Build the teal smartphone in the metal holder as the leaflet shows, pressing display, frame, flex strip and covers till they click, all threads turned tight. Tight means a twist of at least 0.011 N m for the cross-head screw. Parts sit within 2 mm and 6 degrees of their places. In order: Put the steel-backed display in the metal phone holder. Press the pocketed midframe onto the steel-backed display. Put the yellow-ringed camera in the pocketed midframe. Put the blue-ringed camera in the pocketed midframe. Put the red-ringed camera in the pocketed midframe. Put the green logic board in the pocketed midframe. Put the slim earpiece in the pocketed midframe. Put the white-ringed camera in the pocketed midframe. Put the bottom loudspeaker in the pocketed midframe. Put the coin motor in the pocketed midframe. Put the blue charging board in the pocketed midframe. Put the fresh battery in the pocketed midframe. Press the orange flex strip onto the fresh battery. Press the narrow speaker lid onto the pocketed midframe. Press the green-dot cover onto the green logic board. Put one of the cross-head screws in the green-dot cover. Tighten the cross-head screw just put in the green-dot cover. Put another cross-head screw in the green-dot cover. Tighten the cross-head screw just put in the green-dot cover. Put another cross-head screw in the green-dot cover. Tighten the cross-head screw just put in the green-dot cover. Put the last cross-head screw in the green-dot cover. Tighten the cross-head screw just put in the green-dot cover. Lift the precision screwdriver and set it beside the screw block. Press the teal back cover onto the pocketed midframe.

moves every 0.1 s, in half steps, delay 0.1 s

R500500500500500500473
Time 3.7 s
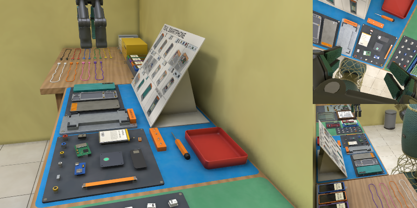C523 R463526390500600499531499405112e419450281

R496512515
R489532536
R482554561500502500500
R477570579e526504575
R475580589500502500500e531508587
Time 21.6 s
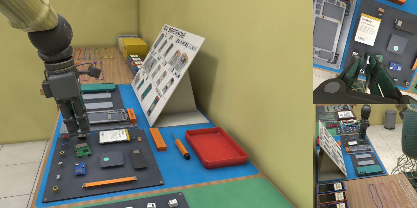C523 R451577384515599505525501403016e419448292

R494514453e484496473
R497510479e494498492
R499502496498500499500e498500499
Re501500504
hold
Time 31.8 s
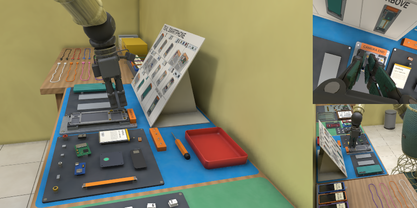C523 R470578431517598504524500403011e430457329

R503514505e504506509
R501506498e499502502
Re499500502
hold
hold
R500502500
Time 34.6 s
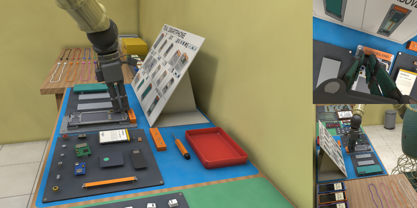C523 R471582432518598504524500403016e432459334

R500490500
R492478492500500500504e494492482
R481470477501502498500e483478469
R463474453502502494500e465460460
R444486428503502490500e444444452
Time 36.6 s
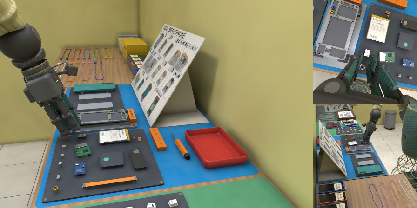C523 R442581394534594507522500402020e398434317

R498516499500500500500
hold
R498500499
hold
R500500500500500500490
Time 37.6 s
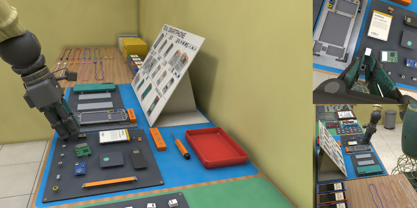C523 R442583394534594507522500402013e397434321

R500500500
hold
hold
R500490500
R501478502
R509464513e510504463
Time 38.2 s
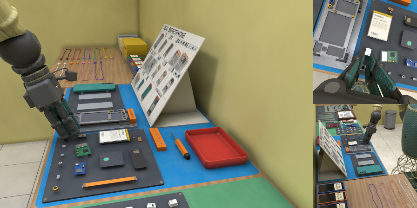C523 R442583394534594507522500402013e397433321

R524458529
R548472556
R568490582500498500500e558532538
R578500599e568542555
R582502600500498500500e563544562
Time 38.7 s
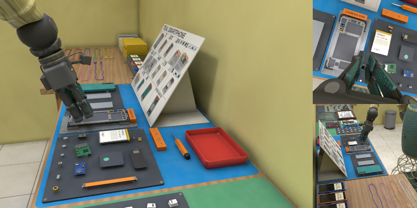C523 R451575405533594507522499403013e406438319

R578500597e556546562
R573500591501496498500e551546559
R558512571e538538551
R541520550e526530542
R520520526
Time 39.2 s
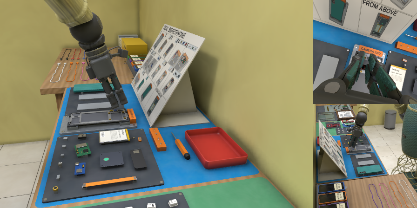C523 R471576430532594507524498403013e421450334

R506514508
hold
hold
R498500499
hold
hold
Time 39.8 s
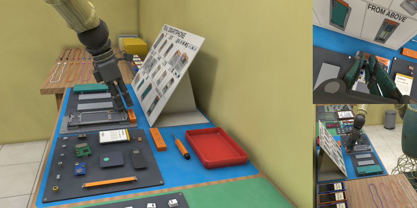C523 R474580433533594507525499403013e423453338

R500502500
R500504500
R500506500
R500506500
R500504500
R500504500
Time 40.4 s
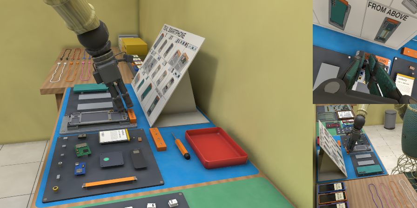C523 R474580433533594507525499403013e423453339

R500506500
hold
hold
R501504498
R500500500
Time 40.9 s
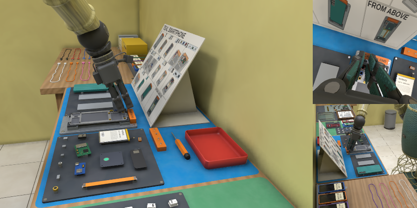C523 R474581433533594507525499403013e423453339

hold
hold
R500500500
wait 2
R500502500502500501510
R500500500502500501505
R500500500500500500500
R500502500
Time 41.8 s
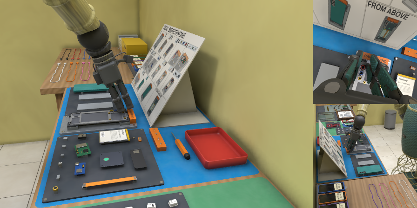C523 R474581433533594508525500403019e423453339

R499496502
R499488502
R495480488500506500513
R490476468499516502500e483482477
R480480441501532504500e474474473
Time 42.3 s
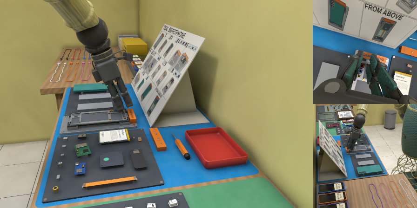C523 R473578431533594507521499402028e422452338

R471490412500556508500e461464475
R465496396501574513500
R464498393502586515500
R464500392505592514500e459470473
R464500392507592514500
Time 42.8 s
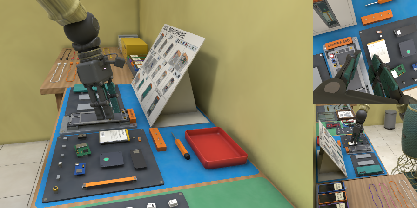C523 R465576406523597491460501408031e411443331

R464500392507586512500
R464500398506574510500e462474455
R470506418505554505500e473482460
R482518444503534503500
R491520471501516502500
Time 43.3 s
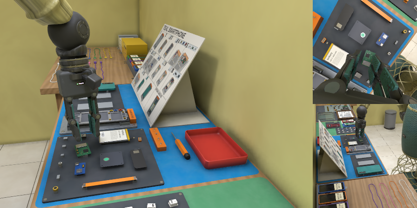C523 R456577380508599488413501451031e402436319

R496510491499506502500
R499502498
hold
hold
R498512501498500499500
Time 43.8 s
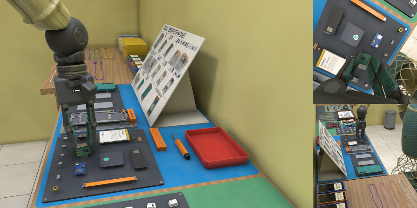C523 R456579378506599488410500456031e401435319

R495524503498502499500
R497526505
R497520503
R498510499
R500502500
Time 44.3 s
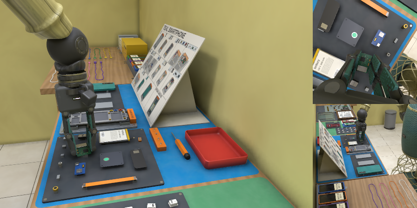C523 R455584378506599487410500457031e403437324

hold
R500500500500500500491
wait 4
R499500502500500500496
hold
hold
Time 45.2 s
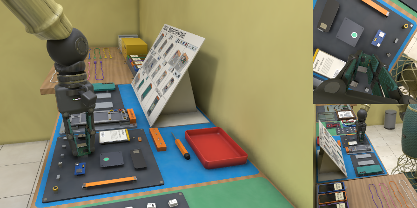C523 R455585378506599487410500457025e403437324

hold
R500490500
R499478502e494496482
R503464511500502500500
R509458527500504500500
R521472561500508500500
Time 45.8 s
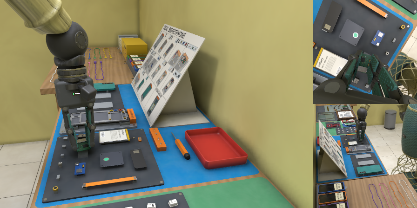C523 R455580379506599487410500457025e402436321

R530490590500512500500e523520564
R536500607500516500500e532528576
R538500609502518501500e528532582
R536500607502516499500e523534580
R534502600502514499500e522534574
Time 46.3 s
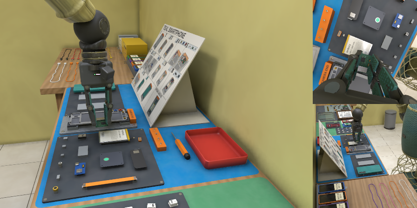C523 R463576402504599486405499469025e406441338

R526512577502510499500e520530559
R518520550502506499500e516526541
R509520523e510518523
R502514507e506508510
Re504502501
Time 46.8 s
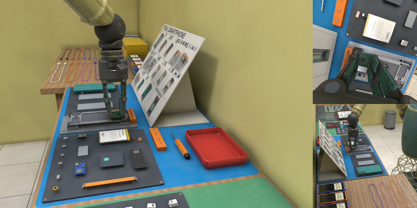C523 R469580420503599486403500476025e411449352

R501502498
hold
hold
R500500500498500499500
R500502500496500499500
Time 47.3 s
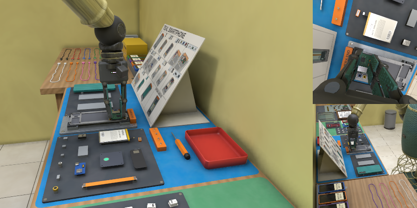C523 R469581420504599487403500476025e411449352

hold
R500502500
R500504500
R500504500
hold
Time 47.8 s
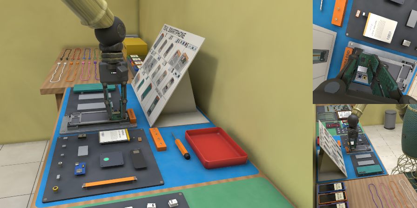C523 R470581420504599485403500476025e411449354

R499502502
hold
R499504502
hold
hold
R500500500
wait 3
R500500500500500500510
R500500500500500500505
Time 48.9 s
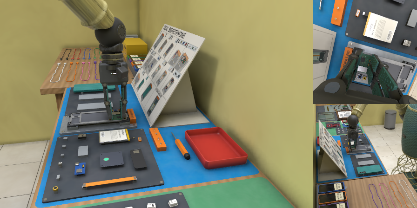C523 R470582420504599485403500476025e411449354

hold
hold
R499498502
R499492502
R505484497500490500484
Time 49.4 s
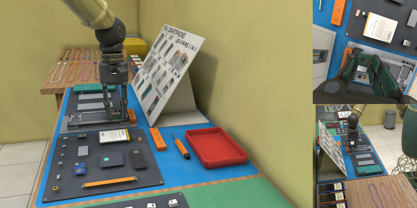C523 R469582420504599485403500476030e411449354

R513478489500462500500
R520480480500434500500e528496439
R523488477500414500500e543504422
R523496477500406500500e548512417
R522500481500404500500e551518416
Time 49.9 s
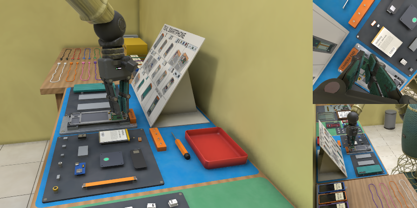C523 R473577417510599488422500437014e416449342

R519500482500404500500e554524413
R519502482500404500500e557532409
R519500482500404500500e555540409
R517500484500404500500e555548409
R517500484500404500500e556556411
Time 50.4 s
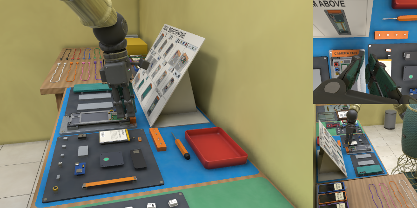C523 R479577412515599500503500400014e431456318

R517500484500404500500e555562415
R517502484500404500500e552568420
R519502482500404500500e548570428
R520502480498404499500e544572435
R520504480498406499500e539570444
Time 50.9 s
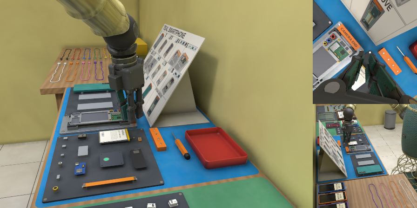C523 R484577408508599512581500441014e445473296

R520508480500412500500e534566455
R517518484500426500500e528558470
R511526488500444500500
R505518495500470500500
hold
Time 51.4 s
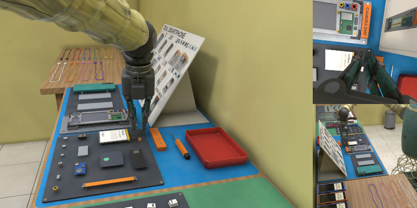C523 R488581403498599514599500511014e454490285

hold
hold
R499512498500502500500
R497522495500506500500
R499522498
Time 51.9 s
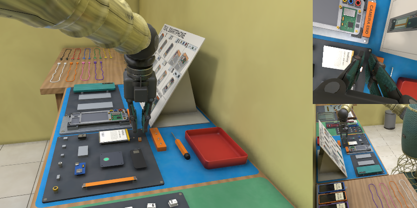C523 R489582403498599514599500514014e454491285

R500516500
R500510500
hold
hold
R500498500500500500493
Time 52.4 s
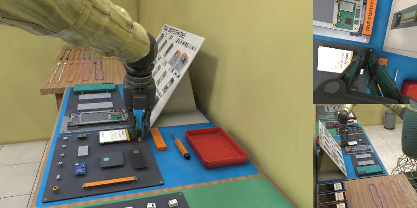C523 R488586402498599514599500512014e455492285

hold
hold
hold
hold
R500500500500500500497
hold
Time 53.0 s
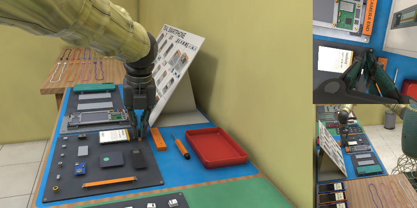C523 R488586402498599514599500512007e455492285

hold
R499490502
R499478502500504500500
R498466501500526500500e488476499
R497462505500550500500e480460507
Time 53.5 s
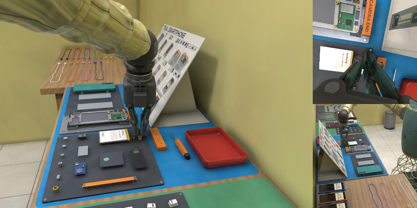C523 R489584402498599514599500511007e454490285

R493468513500572500500e471444524
R487478517500588500500e465434539
R487486519500594500500e462430552
R487492519500596500500e459430564
R487496519500596500500e457432571
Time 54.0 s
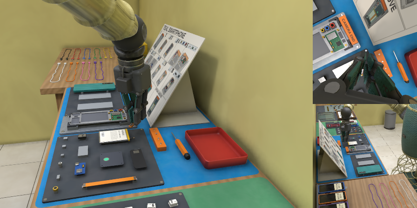C523 R486577405508599512584500445007e446475293

R487498517500596500500e455436579
R487498517500596500500e453440585
R487498517500596500500e450448588
R487498517500596500500e450456590
R487500517500596500500e452464591
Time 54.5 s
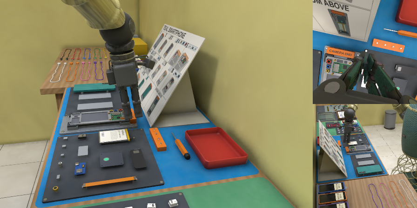C523 R483577410514599501508500400007e434459314

R487498519500596500500e454470589
R485500519498596499500e455476587
R482500520498596499500e458484584
R482502522500594500500e461490579
R484510523500582500500e467498572
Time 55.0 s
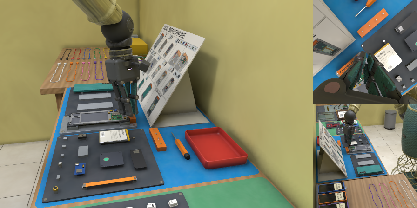C523 R479577415510599488426499433007e421451338

R484518521500566500500e478504560
R491520512500538500500
R497514503500514500500
R499508498
hold
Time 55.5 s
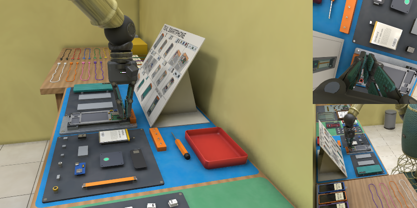C523 R476581419503599485403500477007e416452351

hold
hold
R499502502
R499504502
R499504502
R500504500
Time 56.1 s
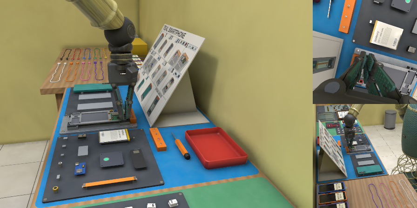C523 R476581419503599485403500476007e416452351

R500504500
hold
hold
R500500500
R501496498
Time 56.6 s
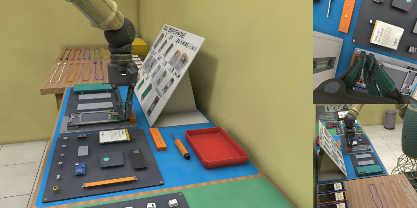C523 R476582419503599485403500476007e416452351

R501496498500502500500
R500498500
R499502502
R499506502
R500504500
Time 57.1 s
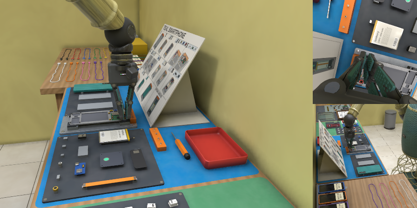C523 R476582419503599485403499477007e416452351

R500504500
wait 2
R501502498
R499502498
R501502498
R502500501
R501500502
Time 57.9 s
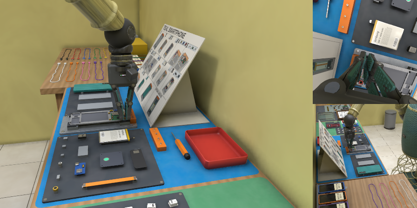C523 R476582418503599485403499477007e416452351

R501500504
R501500504500500500500
R499500504
R498500501
hold
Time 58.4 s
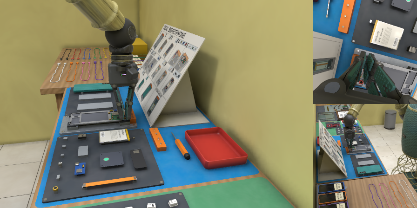C523 R476582419503599485403499477007e416452352

hold
R500502500
hold
hold
R499502502500500500505
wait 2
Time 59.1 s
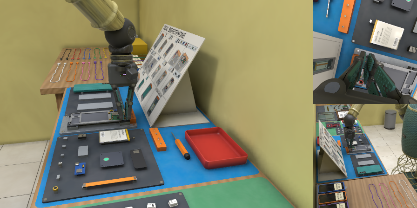C523 R476582419503599485403499477012e416452352

hold
R500496500
R500488500
R496480491e496490483
R486476474500500500503
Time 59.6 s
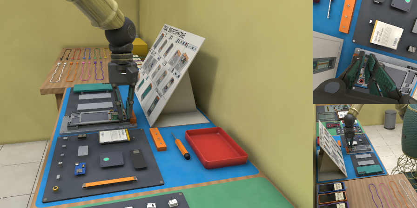C523 R476581419503599485403499477012e416452351

R476480448500498500503
R466488425
R457496410500498500500e471464435
R453498401500496500500e472464427
R454500399e467466427
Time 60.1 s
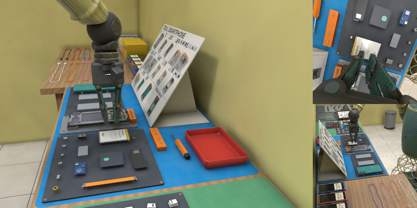C523 R467577400504599486403500475015e410443339

R453498401500496500500e464468431
R453498401e462470430
R452498399498498501500e460472430
R453500403498498501500
R459500411500496500500
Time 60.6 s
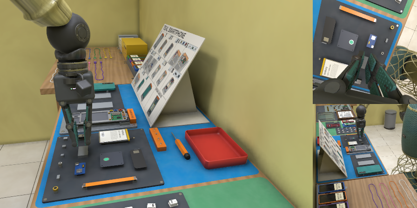C523 R455577373504599486404500472015e400435319

R467504427
R478512451e487494472
R488512474498500501500e499500489
R496508491e502500501
Re501500502
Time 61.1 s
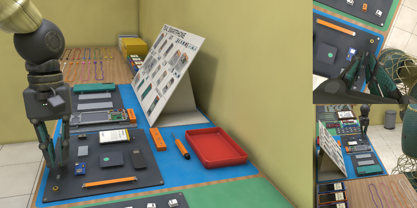C523 R448579358504599486404500471015e393431308

hold
hold
R500490500
R499482502500496500540
R501478504502474501540
R502478509503450503540e515512434
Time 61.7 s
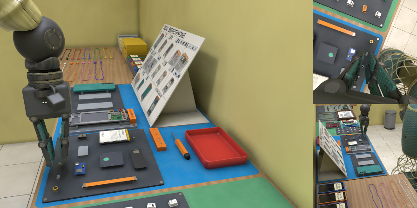C523 R448578359504599486405500470016e392431307

R503486511505432503540e533524413
R505494512507420504540e546534409
R505500514505416505540e557544409
R504500516504416507520e559552414
R505502514504416507500e559558422
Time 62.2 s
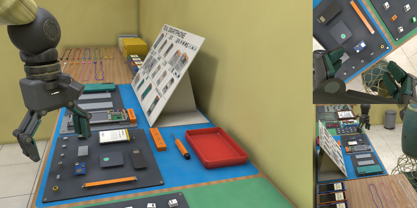C523 R449574362507600495442500418109e402438285

R505502514502416507500e561560431
R503506513500416508500e562562446
R503510511500422508500e556558459
R502508507501452504500e535536478
R499504502499484502500
